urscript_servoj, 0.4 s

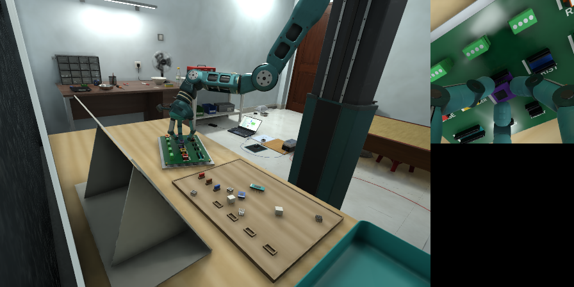R joints 40 17 73 37 -73 112, 448 -223 53, 0 2 -100, -92 -38 0, 20, tips 0 -18 152, 16 9 152, -16 9 153. Torso joints 800. Base. Camera 681 582 400, -40 -83 -39, -91 41 7
servoj([0.6951, 0.3013, 1.2674, 0.6481, -1.2787, 1.9610])
rq_move(221)
set_thumb([0.000, -0.018, 0.152])
set_index([0.016, 0.009, 0.152])
set_middle([-0.016, 0.009, 0.153])
set_torso([0.800])
set_base([0.000, 0.000, 0.0000])

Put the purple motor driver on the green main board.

servoj([0.6910, 0.3085, 1.2489, 0.6397, -1.2694, 1.9611])
rq_move(246)
set_thumb([0.000, -0.011, 0.149])
set_index([0.013, 0.007, 0.151])
set_middle([-0.007, 0.004, 0.149])
set_base([0.000, 0.000, 0.0005])
